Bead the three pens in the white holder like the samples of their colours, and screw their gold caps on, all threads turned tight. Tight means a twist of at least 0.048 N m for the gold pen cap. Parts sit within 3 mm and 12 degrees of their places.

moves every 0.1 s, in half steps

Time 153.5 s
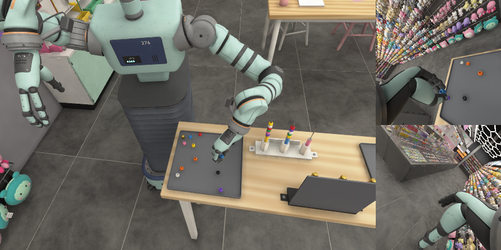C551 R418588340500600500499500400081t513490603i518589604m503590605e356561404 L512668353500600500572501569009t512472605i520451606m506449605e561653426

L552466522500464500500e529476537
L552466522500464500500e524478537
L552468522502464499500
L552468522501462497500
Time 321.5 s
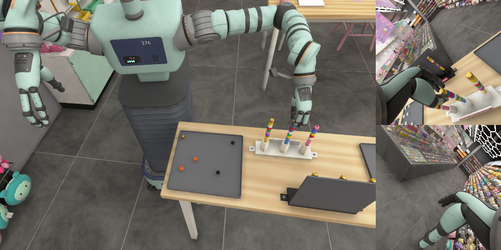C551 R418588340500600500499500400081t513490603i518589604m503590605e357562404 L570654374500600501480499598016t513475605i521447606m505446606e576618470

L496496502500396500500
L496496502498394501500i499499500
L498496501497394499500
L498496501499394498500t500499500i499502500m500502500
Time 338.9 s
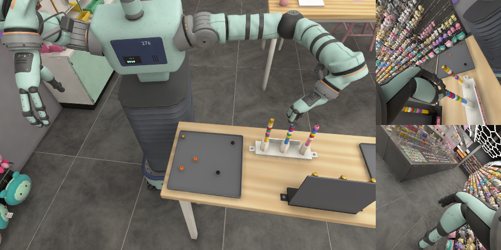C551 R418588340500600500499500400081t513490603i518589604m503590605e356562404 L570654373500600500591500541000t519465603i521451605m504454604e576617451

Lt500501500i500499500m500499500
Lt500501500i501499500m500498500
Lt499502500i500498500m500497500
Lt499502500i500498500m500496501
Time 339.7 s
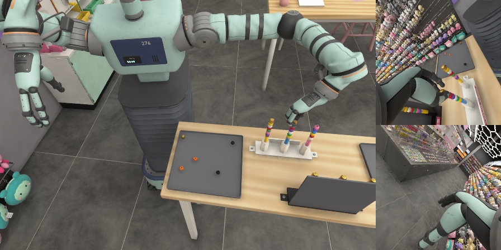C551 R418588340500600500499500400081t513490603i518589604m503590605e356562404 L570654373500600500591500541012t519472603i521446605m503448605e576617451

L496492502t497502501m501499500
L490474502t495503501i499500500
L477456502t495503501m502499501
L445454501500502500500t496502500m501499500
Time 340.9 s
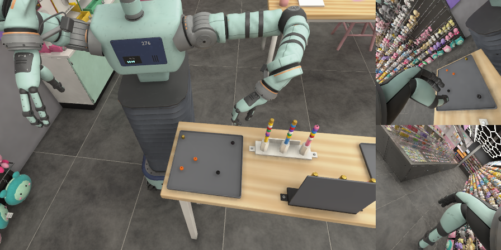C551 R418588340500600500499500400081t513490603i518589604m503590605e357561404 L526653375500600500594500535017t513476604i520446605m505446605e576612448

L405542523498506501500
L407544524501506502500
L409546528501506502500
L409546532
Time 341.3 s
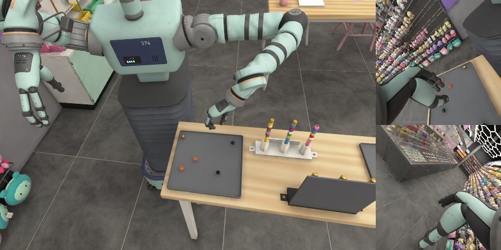C551 R418588340500600500499500400081t513490603i518589604m503590605e357561404 L509661379501600501595499532017t513476604i520446605m505446605e575613441

L410546534499504503500
L412548535498506501500
L413550537498506501500e477592451
L419550538e471594458
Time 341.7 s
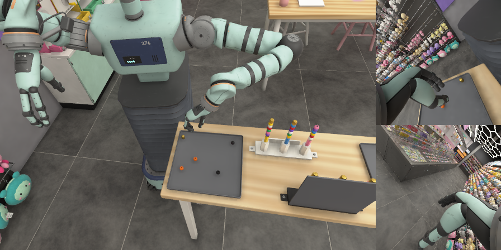C551 R418588340500600500499500400081t513490603i518589604m503590605e357561404 L488674388500600500596500528017t513476604i520446605m505446605e572630431

L427550537500502500500
L447544527500502500500
L468532517
L485518511
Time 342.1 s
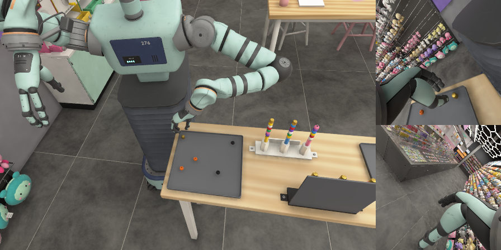C551 R418588340500600500499500400081t513490603i518589604m503590605e357561404 L476684393500600500596500527017t513476604i520446605m505446605e566645426

hold
hold
hold
hold
L498498501500502500500
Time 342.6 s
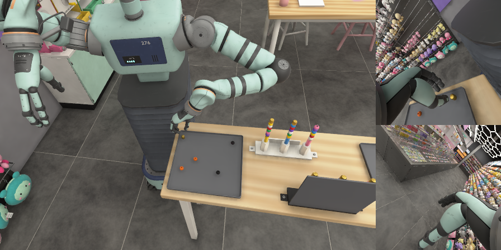C551 R418588340500600500499500400081t513490603i518589604m503590605e357561404 L475685394500600500596500526017t513476604i520446605m505446605e566645426

hold
hold
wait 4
L501498502
hold
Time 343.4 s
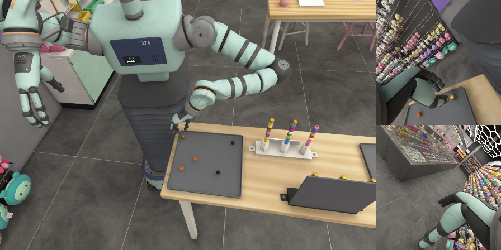C551 R418588340500600500499500400081t513490603i518589604m503590605e357561404 L476685394500600500597500526017t513476604i520446605m505446605e566645426

hold
hold
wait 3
L503520496500490500500
L505540491500480500500
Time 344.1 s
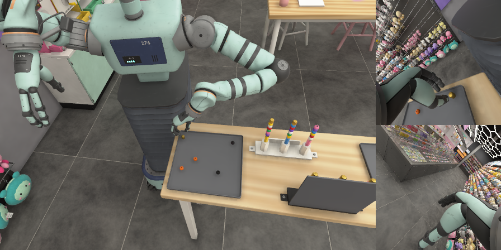C551 R418588340500600500499500400081t513490603i518589604m503590605e357561404 L476689393500600500595500531017t513476604i520446605m505446605e566647427

L504538494500476500500
L501526497500478500500
L498516501497488499500
L499510503497496499500
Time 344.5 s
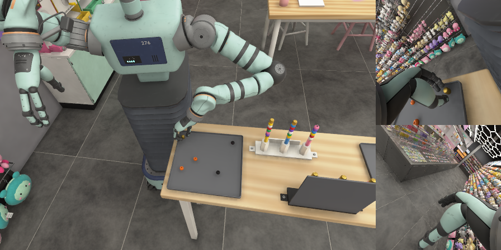C551 R418588340500600500499500400081t513490603i518589604m503590605e357561404 L477695392500600500591500542017t513476604i520446605m505446605e564652431

L502506504
L504504505
L504502505
L504502505
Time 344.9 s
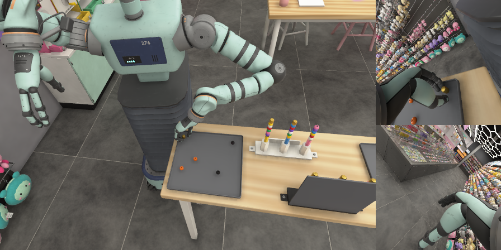C551 R418588340500600500499500400081t513490603i518589604m503590605e357561404 L477696393500600500591500542017t513476604i520446605m505446605e565653433

L504500505
L506498504
L507496506
L505496506
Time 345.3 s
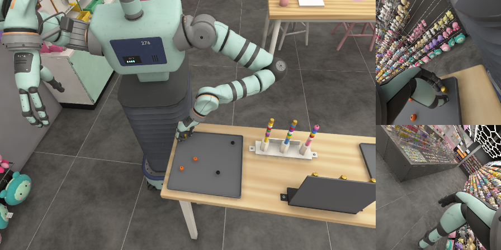C551 R418588340500600500499500400081t513490603i518589604m503590605e357561404 L479696393500600500591500542017t513476604i520446605m505446605e566651434

L502496504
L498492501
L496476500
L493462503e495508494
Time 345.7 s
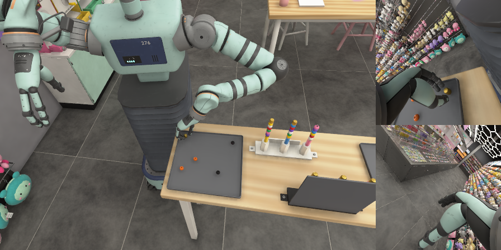C551 R418588340500600500499500400081t513490603i518589604m503590605e357561404 L479693393500600500591500542017t513476604i520446605m505446605e566650433

L490458507500502500500e448604540
L495470509500500500500e406660569
L505486506e419612554
Le461544521
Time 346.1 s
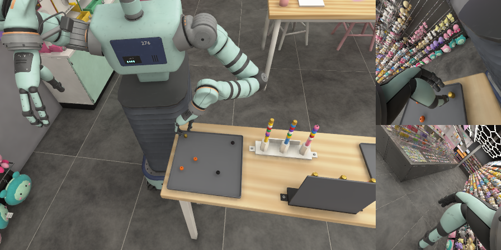C551 R418588341500600500499500400081t513490603i518589604m503590605e357561404 L479688394500600500591500542017t513476604i520446605m505446605e553673444

hold
hold
L498500501500502500500
L499506503500514500500
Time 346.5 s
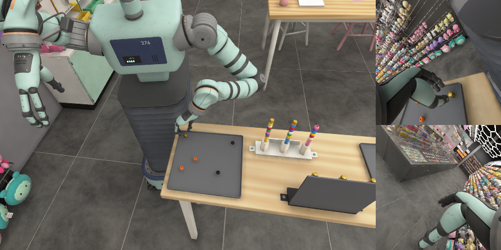C551 R418589340500600500499500400081t513490603i518589604m503590605e357561404 L479688394500600500591500542017t513476604i520446605m505446605e552674444

L500512504500528500500
L500514504500532500500
L499516503502530499500e497500488
L499520503502520499500e492508497
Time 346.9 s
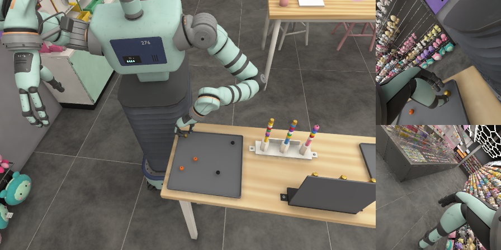C551 R418588340500600500499500400081t513490603i518589604m503590605e357561404 L479692395500600500598500521017t513476604i520446605m505446605e552673443

L499520503t500498500i500503500m500502500
L499516503t500496500i500505500m500504500
L499508503t500496500i500505500
L499502503t500496500i500506500m500504500
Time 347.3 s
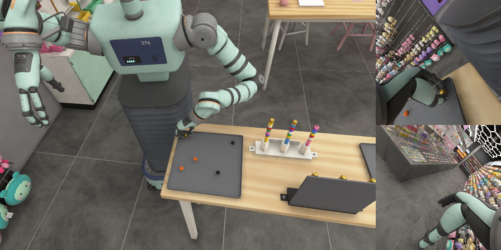C551 R418588340500600500499500400081t513490603i518589604m503590605e357561404 L479696395500600501598500518010t513473604i520450606m505449605e551675445

Lt500496500i500506500m500504500
Lt500501500i499501500m500504500
Lt500499500i499502499m500500499
Lt500495498i499503498m500501499
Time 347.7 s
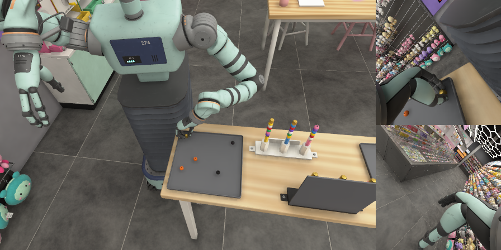C551 R418588340500600500499500400081t513490603i518589604m503590605e357561404 L479696395500600501598500518009t513473605i520452606m505451605e551675445

L498492501i499503499m500500499
L500484500m500501500
L505470497500498500500
L512456492500496500500t501496499
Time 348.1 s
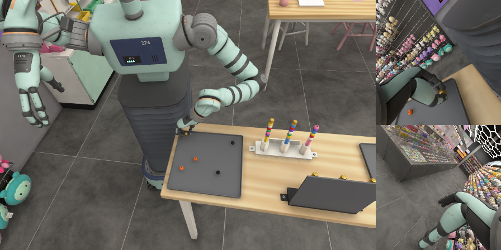C551 R418588340500600500499500400081t513490603i518589604m503590605e357561404 L480692394500600501598500519008t512472604i520452606m505451605e552673443

L529438482500486500500e529464477
L545428470500474500500e537454485
L556428465498468501500e540448492
L563432464500466500500e539448499
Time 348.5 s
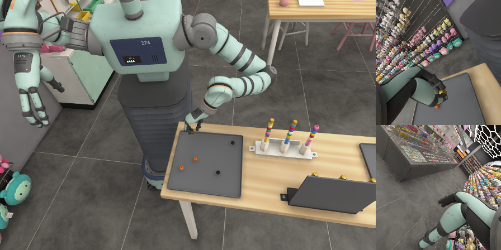C551 R418589340500600500499500400081t513490603i518589604m503590605e357561404 L490677387500600500593500538008t513472604i520452606m505451605e560663439

L563440466500464500500
L562444466499464498500
L560448472499464498500
L559450474500464500500e521462512
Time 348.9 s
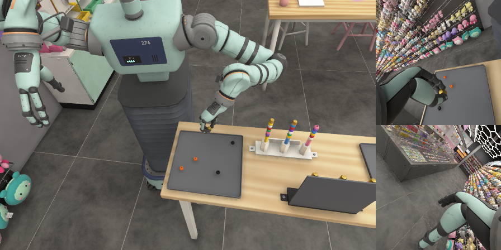C551 R418588340500600500499500400081t513490603i518589604m503590605e357561404 L502667380500600500581500559008t513472604i520452606m505451605e568652441

L558454477500464500500e517468512
L558458477499464498500e517468512
L559462479499464498500
L559464481499464498500
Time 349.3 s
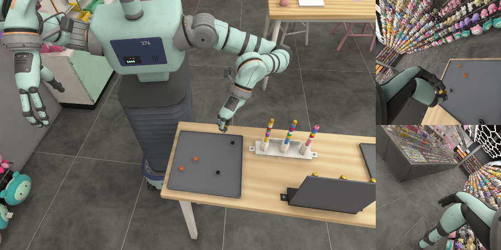C551 R418588340500600500499500400081t513490603i518589604m503590605e357561404 L517657374500600501559500581008t513472604i520452606m505451605e571644444

L561468484499464498500
L561470484499464498500e508482516
L564472485499464498500
L566476489500464500500
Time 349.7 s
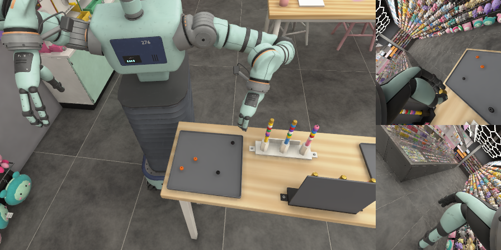C551 R418588340500600500499500400081t513490603i518589604m503590605e356561404 L532651370500600501535500594008t513472604i520452606m505451605e573639448

L568480490500464500500
L569480492499464498500
L573482494499464498500e503492512
L573484496499464498500e502494508
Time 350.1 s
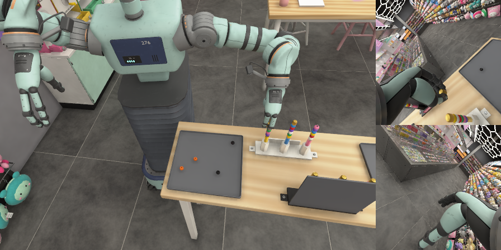C551 R418589340500600500499500400081t513490603i518589604m503590605e357561404 L548648368499600500508500600008t513472604i520452606m505451605e575636452

L579488498501464497500e502494508
L582490501501464497500
L589492506499464498500
L596494510499464498500
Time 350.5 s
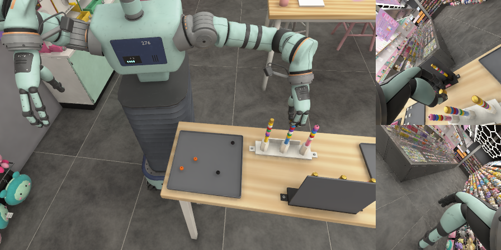C551 R418588340500600500499500400081t513490603i518589604m503590605e357561404 L567646368499600500481500598008t513472604i520452606m505451605e575635455

L595498513499468498500e498508510
L591502515501472497500e497512504
L573502514501482497500
L550500512499492498500
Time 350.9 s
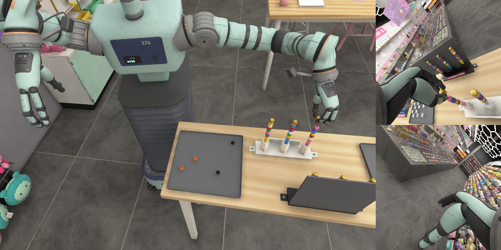C551 R418588340500600500499500400081t513490603i518589604m503590605e356561404 L586647370499600500464499593008t513472604i520452606m505451605e574637457

L523498507499496498500
hold
hold
hold
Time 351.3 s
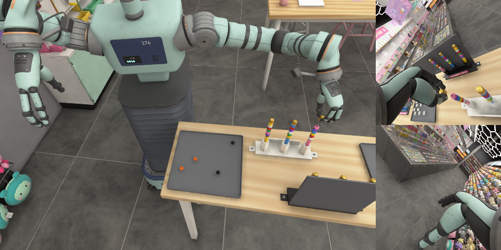C551 R418588340500600500499500400081t513490603i518589604m503590605e356561404 L587647371500600500463500593008t513472604i520452606m505451605e574637458

hold
hold
L496496502
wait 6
L496504502
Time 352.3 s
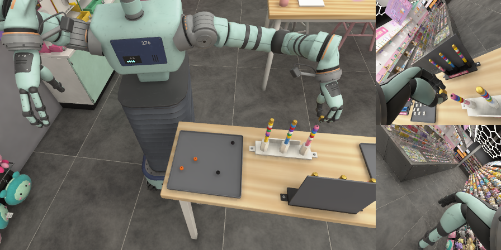C551 R418588340500600500499500400081t513490603i518589604m503590605e356561404 L587648371500600500463500593008t513472604i520452606m505451605e574637457

L495514503
L496516502
L499514503
L499510503
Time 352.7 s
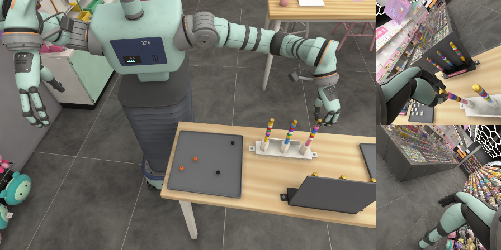C551 R418588340500600500499500400081t513490603i518589604m503590605e356561404 L587652371500600500463500593008t513472604i520452606m505451605e574640458

L497506504
L497504504
L498502501
L498500501
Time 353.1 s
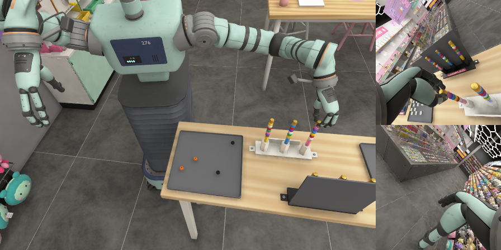C551 R418588340500600500499500400081t513490603i518589604m503590605e356561404 L587653371500600500463500593008t513472604i520452606m505451605e573641458

hold
L497498504
hold
hold
hold
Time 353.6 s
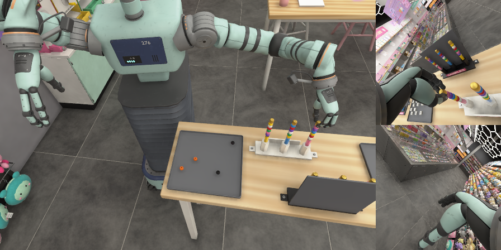C551 R418588340500600500499500400081t513490603i518589604m503590605e356561404 L587654371500600500463500593008t513472604i520452606m505451605e573641459

L499496503500540500500t500493498i500505498m500504498e496514491
L502496504500580500500t501489497i499507498m499506497
L502496504500594500500t501487497i499508498m499507497e497508466
L501496502500594500500t501488496i498507498
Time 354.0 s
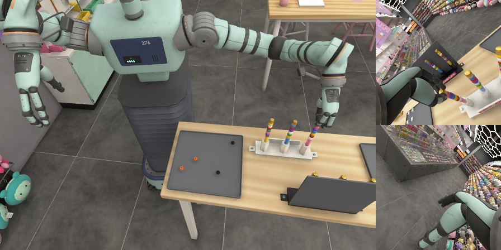C551 R418588340500600500499500400081t513490603i518589604m503590605e356561404 L587654371500600501500499600006t512471604i520453605m505451605e572643455

L498496501500594500500
L498496501499594498500t501488496e505468440
L498496501499594498500
L498494501500578500500t501491497i499505498m500504498
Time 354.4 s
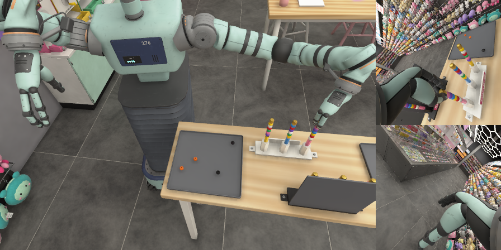C551 R418588340500600500499500400081t513490603i518589604m503590605e356562404 L588654371500600500573500568005t512471604i520453606m504452605e573636443

L499494503500508500500t500497499i500502499m500501499
L497496504500434500500t500501500i500499500m500499500e498536543
L496496506500402500500t500501500i500498500m500499500
L497496508499396498500t500502500i500498500m500498500e494540562
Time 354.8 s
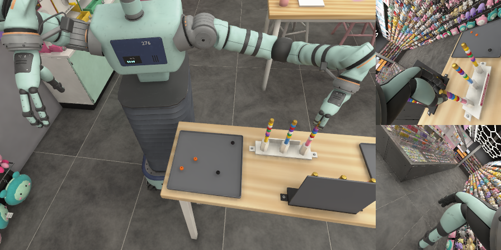C551 R418588340500600500499500400081t513490603i518589604m503590605e356561404 L588654371500600501550499586009t512473604i520452606m504450605e573640449

L497496504499394498500t500502500i500497500m500498500
L496496500497394499500t500504500i500496500m500496500e498506543
L496496500498396501500t500502500
L496496502498396501500t501501500i500495500m500498500e510464515
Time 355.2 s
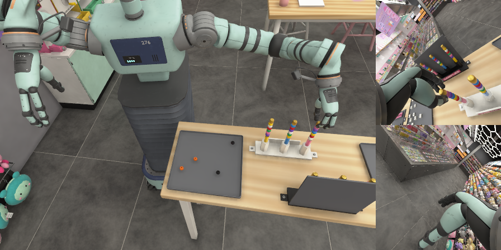C551 R418588340500600500499500400081t513490603i518589604m503590605e356561404 L587654371500600501473499596015t512476604i520448606m504447605e573641459

L496496502500396500500
L496496502500394500500i500498500m501499500
L497496499500394500500e513394458
L496496497499398498500t500497500i500504500m501502500
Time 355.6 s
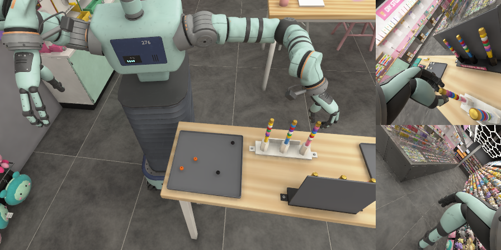C551 R418588341500600500499500400081t513490603i518589604m503590605e357561404 L587654371500600501412499548017t513476604i520445606m505446605e576623455

L497494499497416499500t500495500i500506500m500504500
L500492504497434499500i500506499e485412450
L502492508498442501500t500496500i499507499m500504500e492478455
L501492506498450501500t500501500i499506500m500499500e498520459
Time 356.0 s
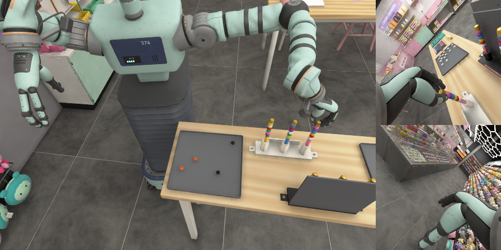C551 R418588340500600500499500400081t513490603i518589604m503590605e356561404 L587653370500600500400500494009t513472605i520452605m505449605e574605444

L499498503500474500500t500501500i500503500m500499500e501530475
L498498501t501494498i500500499m500502499
Lt501489497i499502498m500505498
L495498504500508500500t501489497m500506498
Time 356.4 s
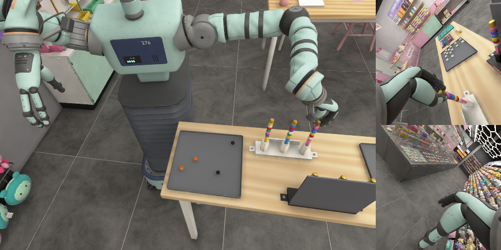C551 R418588340500600500499500400081t513490603i518589604m503590605e356561404 L587654370500600500401500483006t513470604i520454605m505449605e574608441

L495498504500536500500i499503499e503498525
L496498502500562500500m499506498e510532549
L497496504500578500500m499507498
L501496506498590501500t499490497i499504499
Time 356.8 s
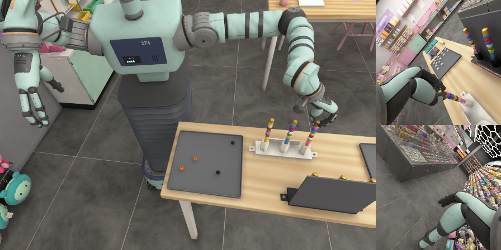C551 R418588340500600500499500400081t513490603i518589604m503590605e356561404 L586654370500600501401500516005t514469604i520454604m505449605e576615450

L502496508498600501500t499489496m500508497
L501496506500604500500e483614535
L499498503499606498500t498489496i499504498
L498498501499606498500
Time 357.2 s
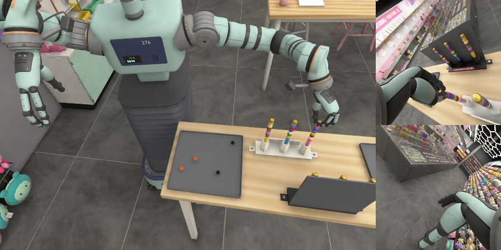C551 R418588340500600500499500400081t513490603i518589604m503590605e356561404 L587654371500600500447500585004t514469604i519455604m505449605e574640458

L499496503500606500500e489536481
L501498502500604500500
L501498502499604498500e501496455
L499496503499606498500
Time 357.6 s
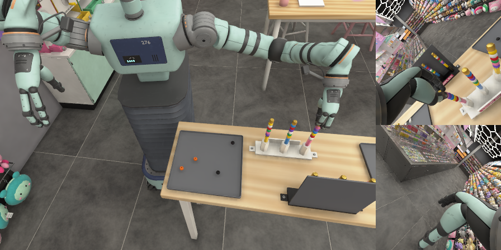C551 R418588340500600500499500400081t513490603i518589604m503590605e356561404 L587654371500600500523500597003t514469604i519456604m505450605e572644453

L498496501500606500500t497489496i500502499m500508496e507460435
L498498501500604500500
L498496501499572498500t498493498i500501500m500505498
L499496503499490498500t500499500i499500500m500501500
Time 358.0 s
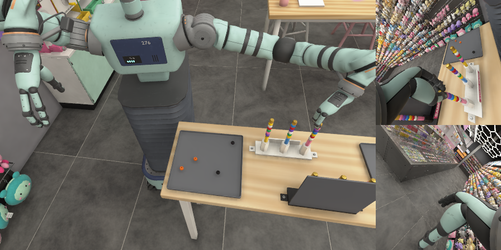C551 R418588340500600500499500400081t513490603i518589604m503590605e356561404 L588654371500600500581500559004t514469604i519456604m505449605e573635440

L497496504502422499500t500501500i500499500m500499500e497542550
L498494505500396500500t500501500i500498500m500499500
L498496505498392501500t501502500i500497500m500498500e493536561
L497496504497394499500t501503500i500497500m500498500
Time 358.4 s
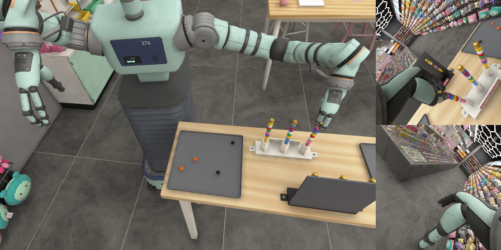C551 R418588341500600500499500400081t513490603i518589604m503590605e356561404 L587654371500600501526499597008t514471604i519454604m505447606e573642453

L496496502499396498500i500496500m499497500e501500539
L496496502500396500500m499498499
L496496500498396501500i500497500e511458510
L496494500498396501500t500501500m500501500
